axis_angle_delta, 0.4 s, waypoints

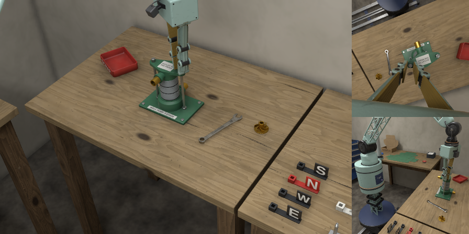R 860 -42 185, 0 0 -100, 47 88 0, 22. Camera -50 -753 997, 58 48 -66, 58 -81 -8

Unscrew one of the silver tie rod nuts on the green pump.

position: 0.0 0.0 0.0; rotation: 0.00 0.00 -1.00 38.0
